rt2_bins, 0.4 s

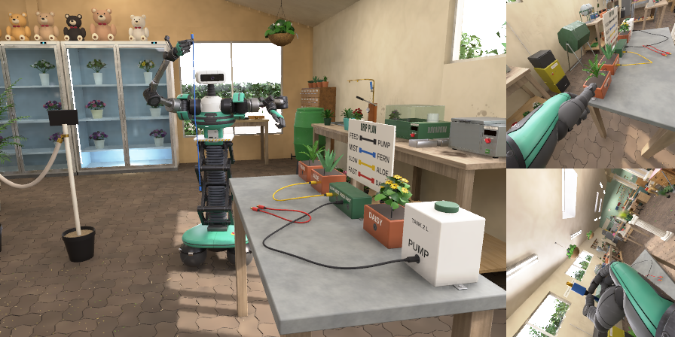R 521 -3 1627, 3 96 27, 100 -3 2, 0, tips 17 36 107, 19 52 108, 7 45 62, -11 44 56, -22 42 50. L 437 455 1098, 31 -21 -93, -57 -82 0, 0, tips 65 -96 80, 22 -56 84, 5 -57 88, -12 -53 84, -29 -50 73. Base. Camera 2640 440 1324, -98 -5 -21, -5 100 -2

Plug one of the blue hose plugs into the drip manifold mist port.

0 113 132 188 128 129 107 254 128 128 128 128 128 128 128 128 128 128 128 128 128 128 128 128 128 128 128 128 128 255 128 128 128 128 128 128 128 128 128 128 128 128 128 128 128 128 128 128
